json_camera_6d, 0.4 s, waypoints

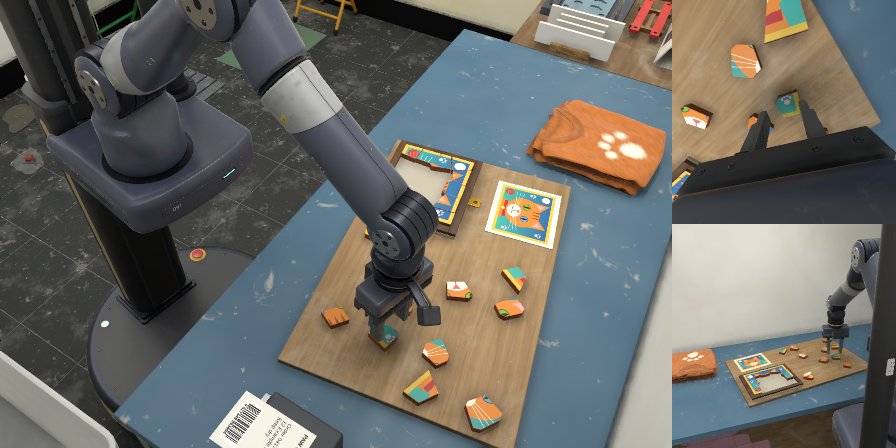R 81 149 865, 0 66 75, -74 50 -44, 44. Base. Camera 798, 0 -66 -75
{"arm": {"position": [0.081, 0.149, 0.865], "rotation": [0.667, 0.559, -0.492, -0.745, 0.500, -0.442], "gripper": 0.044}, "base": [0.000, 0.000, 0.000]}

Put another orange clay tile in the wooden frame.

{"arm": {"position": [0.080, 0.159, 0.863], "rotation": [0.658, 0.561, -0.503, -0.753, 0.494, -0.435], "gripper": 0.044}, "base": [0.000, 0.000, 0.000]}
